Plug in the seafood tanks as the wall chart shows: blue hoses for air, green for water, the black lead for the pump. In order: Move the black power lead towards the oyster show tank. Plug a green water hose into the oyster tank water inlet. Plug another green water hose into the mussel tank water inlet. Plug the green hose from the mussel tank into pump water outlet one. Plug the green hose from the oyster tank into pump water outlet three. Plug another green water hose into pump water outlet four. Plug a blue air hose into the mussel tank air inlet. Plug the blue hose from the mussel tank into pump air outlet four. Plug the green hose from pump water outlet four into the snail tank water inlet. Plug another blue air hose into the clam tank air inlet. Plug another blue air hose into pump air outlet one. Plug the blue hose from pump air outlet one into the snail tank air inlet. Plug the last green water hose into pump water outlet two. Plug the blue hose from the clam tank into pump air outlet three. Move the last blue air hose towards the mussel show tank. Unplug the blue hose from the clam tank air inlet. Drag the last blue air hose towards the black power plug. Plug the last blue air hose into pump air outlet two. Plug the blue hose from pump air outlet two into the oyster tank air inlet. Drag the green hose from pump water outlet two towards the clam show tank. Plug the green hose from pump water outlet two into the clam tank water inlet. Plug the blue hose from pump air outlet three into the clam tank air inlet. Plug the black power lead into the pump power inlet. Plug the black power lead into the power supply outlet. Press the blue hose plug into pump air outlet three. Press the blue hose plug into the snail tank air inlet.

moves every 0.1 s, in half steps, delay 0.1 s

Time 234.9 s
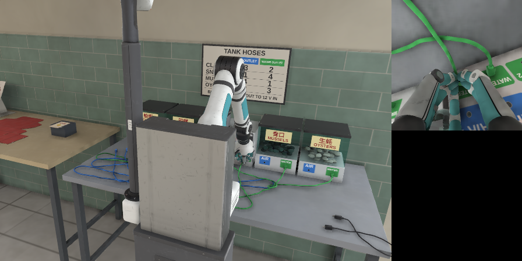C520 R571677623516589542510456589009t500489645i512497646m512509645r489506645l497497642e533546535

Rt500513493i481506488m487490491r515490489
Rt500513492i480506487m486490490l511506491
Rt500514491i479507486m486489489r516489487
Rt500515491i479507485m487487489r516488487l512507490
R505494509t500509494i485505490m490492492r512493491l506505494
R501496498t500494499i502499497m500505499r502507498l488499501
R500496494t500480501i517494500m508516502r493519501l474494504
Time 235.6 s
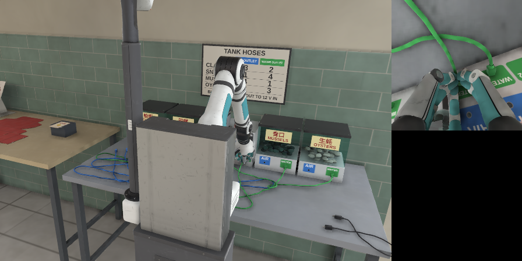C520 R571677624516589542510457590010t500488645i512496646m512508644r489505645l497496642e533546536

R498496493t500478502i520494501m509519503r489520502l471492506
R494496485t500479502i518494502m508516503r490519503
R496490483t500490501i509497501m503508501r492516502
R496484483496500502500t500499500i503499500r495514501l496499500
